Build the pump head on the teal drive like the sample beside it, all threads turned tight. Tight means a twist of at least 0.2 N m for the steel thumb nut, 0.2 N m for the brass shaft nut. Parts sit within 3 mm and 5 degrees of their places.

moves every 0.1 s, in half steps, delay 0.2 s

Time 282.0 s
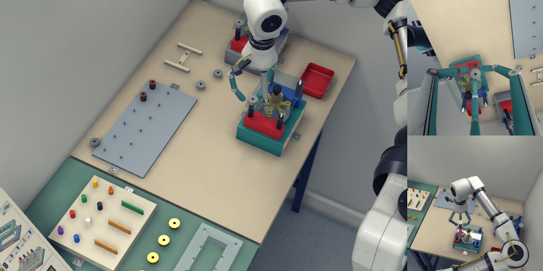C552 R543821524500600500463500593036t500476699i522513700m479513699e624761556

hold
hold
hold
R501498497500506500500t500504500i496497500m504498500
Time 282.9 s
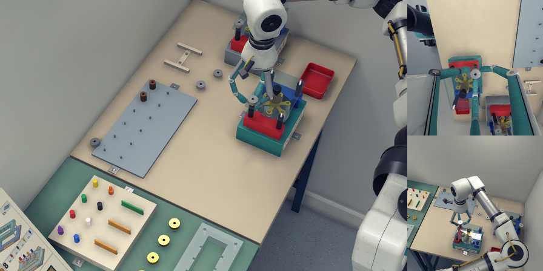C552 R543821524500600500451500587029t500479699i518510700m482511699e624762556

R501498497502632499500t500512496i483491493m516490494
R501498497502644499500t500509497i485494495m513492495
R501498497501648502500t500510496i483494494m514491494
R501496497501650502500m514490494e508492498
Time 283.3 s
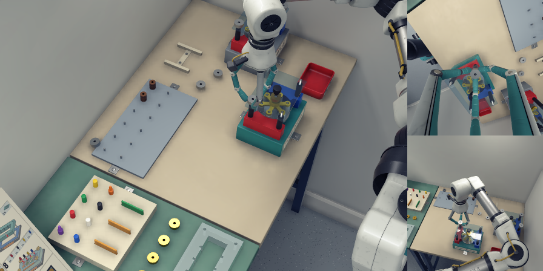C552 R543821524500600500491500600021t500483699i516507699m485509699e624761555

R503496496501650502500i482494494
R503496496500652500500i482495494
R503496496500652500500t500511497i481495494m515490494
R503496496500652500500t500513496i478493492m517488493e508490498
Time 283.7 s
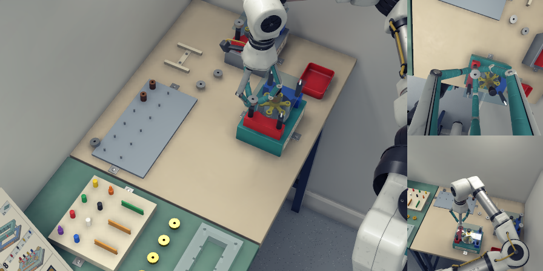C552 R543821524500600500574500567020t500484698i516506699m486509699e625759555

R503496496500650500500t500515495i476492491m519487491
R502496495500650500500t500516495i475492491m521486491
R502496495500650500500e505488497
R502496495500650500500
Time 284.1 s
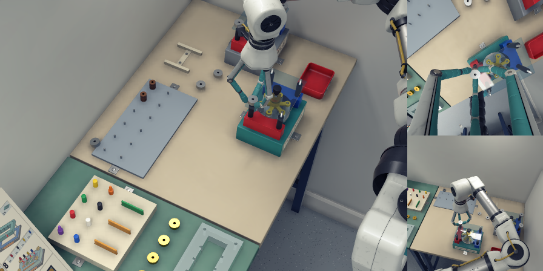C552 R543821524500600500599500489020t500484698i515506699m486509699e625758555

R502496495500650500500
R502496495500652500500
R500496496500652500500e505490497
R500496496500652500500
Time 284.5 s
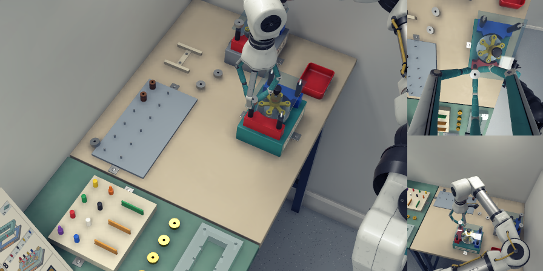C552 R543821524500600500558500419019t500484698i515505699m486508699e626756554

R500496496500650500500t500513496i479495493m518489493
R500498496500650500500t500510497i483497494m514491494e507488496
R500496496500650500500
R500496496502644499500
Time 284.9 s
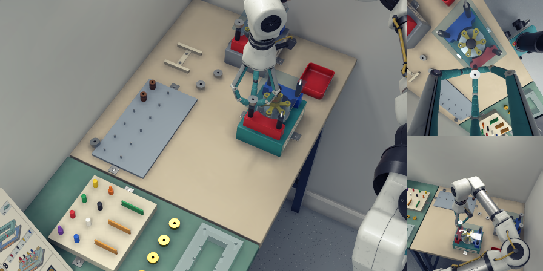C552 R543821524500600500477500403019t500484698i514506699m486509699e626754554

R500496496502604499500
R500498496500558500500m516491494
R501496497501524502500
hold
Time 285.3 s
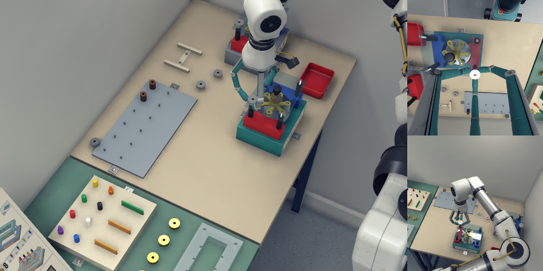C552 R543821524500600500419500441020t500484698i514507699m485509699e626752553

hold
R498496496500500500500
R498496496500496500500t500505498i491498497m508495497
R498498496500490500500t500501500i499500500m500500501
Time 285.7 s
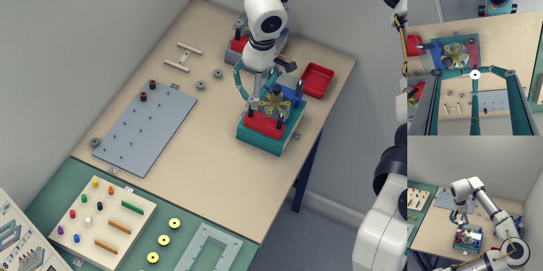C552 R543821524500600500410500456020t500484698i514507699m485509699e626752553

R500498496500464500500t500499500i501501500m499501500
R501498497500422500500t500499500i501501500m499501500e504508503
R501498497500382500500t500499500i502501500m499502500
R501498497500360500500t500498500i502501500m498502500
